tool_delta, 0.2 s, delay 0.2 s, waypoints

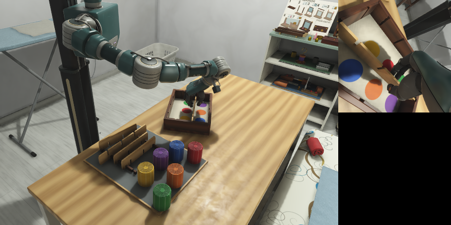R 143 642 1022, 12 96 24, -99 11 7, 17, tips 14 31 124, 21 63 125, 4 62 125, -10 40 66, -21 39 59. Base. Camera 689, 2 56 83, 100 -4 0

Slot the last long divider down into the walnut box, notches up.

R497502457500500500499t500500500i500500500m500500500r500500500l500500500 B500500499
